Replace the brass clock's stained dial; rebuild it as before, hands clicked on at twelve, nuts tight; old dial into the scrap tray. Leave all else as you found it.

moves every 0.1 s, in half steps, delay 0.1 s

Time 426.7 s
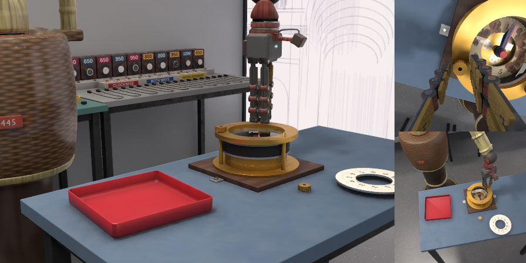C514 R534557526500600500441500419032e463409538

R498496501500622500500
R496496500500624500500
R496496500500624500500
R498496501500622500500
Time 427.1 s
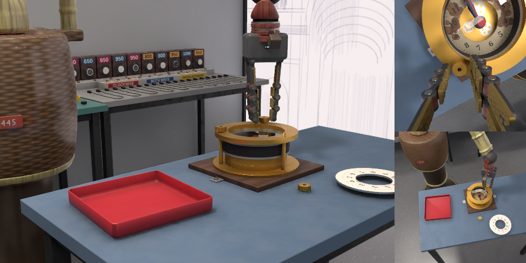C514 R534557526500600500400500495032e463409538

R498496501500622500500
R496496502500622500500
R496496500500622500500
R496496500500624500500
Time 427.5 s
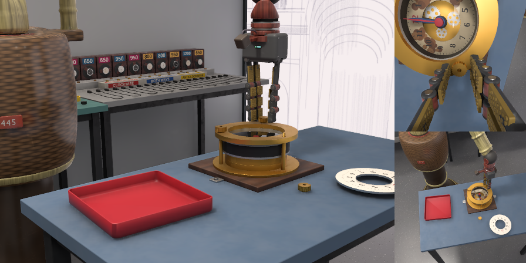C514 R535556526500600500426500567032e463409538

R498496501500624500500
R498496501500622500500
R498496501500622500500
R496496502500622500500
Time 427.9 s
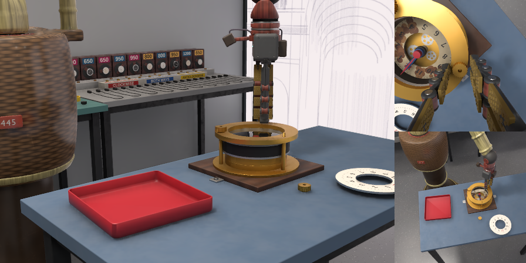C514 R535557526500600500518500598032e463409538

R496496502500622500500
R496496502500624500500
R496496500500624500500
R496496500499622498500
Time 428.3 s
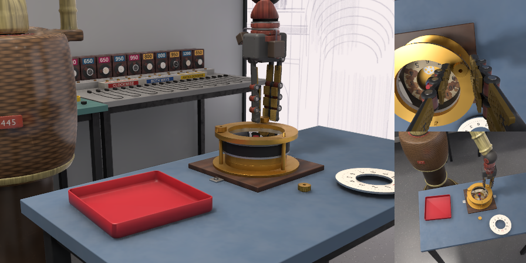C514 R535556526500600500588500547032e463409538

R498496501499622498500
R498496501500622500500
R498496501500624500500
R496496502500624500500
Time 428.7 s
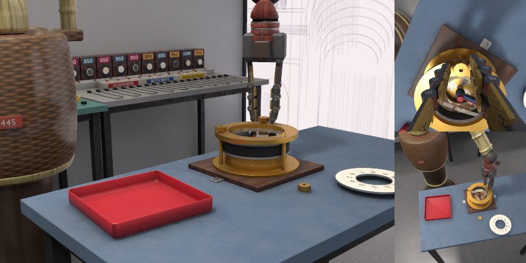C514 R535557526500600500592500461032e463409538

R496496502500622500484
R496496500499622498500
R497496499499614498500
R498494501500574500500
